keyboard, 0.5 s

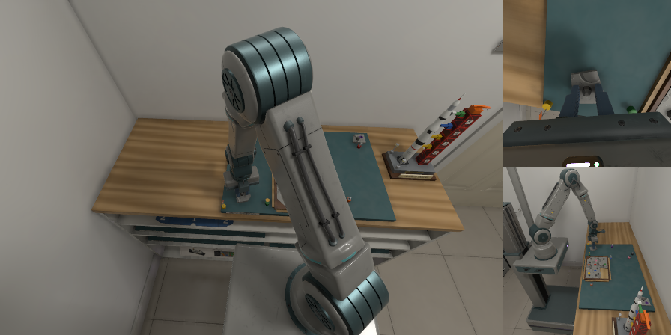R -34 714 391, 0 100 0, 97 0 25, 24. Base. Camera 756, 0 82 57, 100 0 0

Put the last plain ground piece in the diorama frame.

> r10 x24
